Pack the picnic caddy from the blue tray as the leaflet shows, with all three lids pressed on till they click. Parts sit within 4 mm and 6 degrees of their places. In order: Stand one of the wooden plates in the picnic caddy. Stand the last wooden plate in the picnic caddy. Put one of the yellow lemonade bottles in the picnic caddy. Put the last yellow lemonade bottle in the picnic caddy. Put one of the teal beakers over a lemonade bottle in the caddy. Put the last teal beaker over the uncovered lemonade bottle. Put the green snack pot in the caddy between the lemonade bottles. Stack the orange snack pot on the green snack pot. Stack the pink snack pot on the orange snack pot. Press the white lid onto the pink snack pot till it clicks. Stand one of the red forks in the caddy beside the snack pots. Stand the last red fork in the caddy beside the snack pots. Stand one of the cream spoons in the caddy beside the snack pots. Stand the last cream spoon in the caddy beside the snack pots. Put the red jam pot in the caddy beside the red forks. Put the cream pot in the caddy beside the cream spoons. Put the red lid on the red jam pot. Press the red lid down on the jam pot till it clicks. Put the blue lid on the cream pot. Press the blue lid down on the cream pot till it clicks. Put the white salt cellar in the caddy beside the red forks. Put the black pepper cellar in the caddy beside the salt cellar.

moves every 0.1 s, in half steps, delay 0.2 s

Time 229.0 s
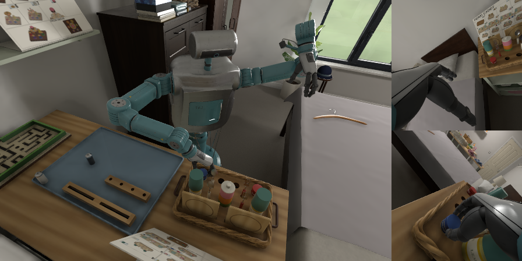C541 R518674383500600500598500482041t515519624i521575625m504575625e429618414 L617594438500600500476500597096t515512623i521394624m504394625e650595499

Rt500499500i500502500m500503500
Rt500494500i500505500m500506500
Rt500491500i500506500m500506500
Rt500494500
hold
R500496500
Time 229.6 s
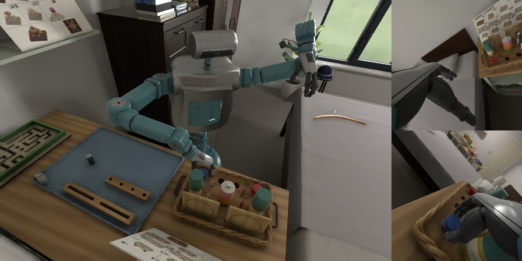C541 R518674383500600500598500482055t515511624i521582625m503582625e429618414 L618594438500600500476500597096t515512623i521394624m504394625e650595499

R496474501500502500500m501500500
R485452501500508500500t500504500i500497500m501497500e486470510
R461454504500520500500t500506500i500495500m500495500
R439468508500530500500t500501500i500499500m500499500
R430484509500536500500t501510499i500494500m500497500
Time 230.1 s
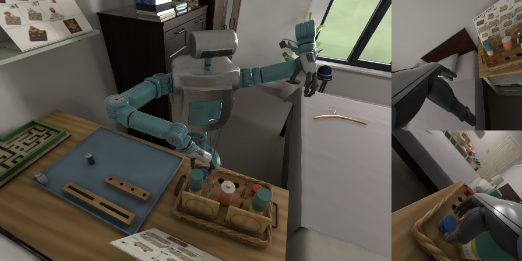C541 R514666383500600500597500475051t515514624i521580625m504580625e425613417 L618594438500600500477500597096t515512623i521394624m504394625e650595499

R432492510500538500500t500501500i500498500
R434496509500538500500t500508499i500494499m500496499
R435498507500538500500t500498500i500501500m500499500
R437500507502538501500
R437500507502538501500
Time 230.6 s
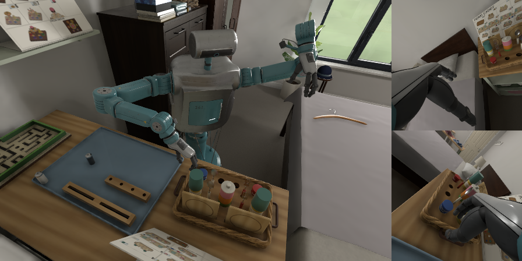C541 R496664385500600499582499443040t515521624i521574625m504576625e410613429 L618594438500600500476500597096t515512623i521394624m504394625e650595499

R439498506500538500500
R440498504500538500500
R440498504500538500500
R440498504501538503500
R442498505501538503500
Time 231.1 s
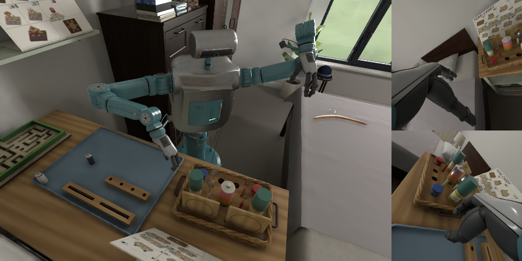C541 R479663387501600500557499418044t515518624i521577625m504577625e400615440 L618594438500600500476500597096t515512623i521394624m504394625e650595499

R442500503500538500500
R441500502500538500500
R439500502500538500500
R439498502500538500500
R439498502500538500500
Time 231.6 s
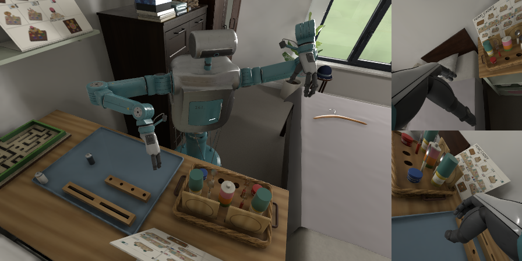C541 R463663387501600500525500403044t515518624i521577625m504577625e394618450 L618594438500600500476500597096t515512623i521394624m504394625e650595499

R439498502501538503500
R436500503501538503500
R433500500500538500500
R431498499500538500500
R431498499499538502500
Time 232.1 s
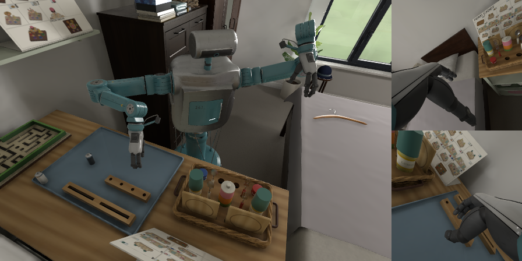C541 R446663388501600500489500401044t515518624i521577625m504577625e391620458 L618594438500600500476500597096t515512623i521394624m504394625e650595499

R429498499499538502500
R423498499500538500500e497512522
R419498497500538500500e498512520
R416498494500538500500e496512518 Le501502498
R412496493500538500500
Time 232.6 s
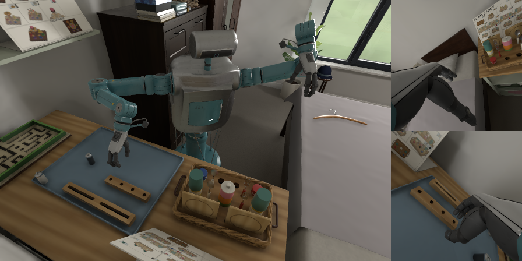C541 R426662387500600500455500411044t515518624i521577625m504577625e389622465 L618594438500600501476499597096t515512623i521394624m504394625e650595498

R403498494500538500500
R396500492501538503500
R392498489501534503500
R390498488499530502500
R391498486499528502500
